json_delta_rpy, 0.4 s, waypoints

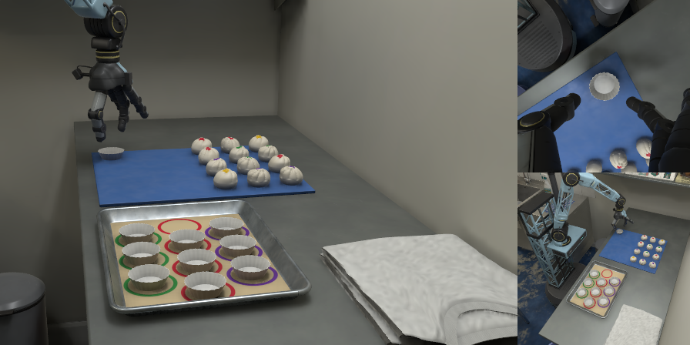R 469 367 91, 2 2 -100, 57 82 2, 78, tips 0 -52 176, 30 125 157, 0 50 178, -30 125 157. Base. Camera 368 -1397 523, 26 92 -30, 96 -27 3

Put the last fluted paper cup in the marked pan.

{"arm": {"position": {"x": -2.6, "y": 5.6, "z": -2.9}, "rotation": {"roll": 0.6, "pitch": -0.1, "yaw": -0.2}, "grip": 0.52, "thumb": {"thumb_x": 0.0, "thumb_y": -0.1, "thumb_z": 0.0}, "index": {"index_x": 0.0, "index_y": -0.1, "index_z": 0.8}, "middle": {"middle_x": 0.0, "middle_y": 0.4, "middle_z": 0.0}, "ring": {"ring_x": 0.0, "ring_y": -0.2, "ring_z": 0.2}}, "base": {"forward": -0.1, "left": 0.0, "turn_left": 0.0}}
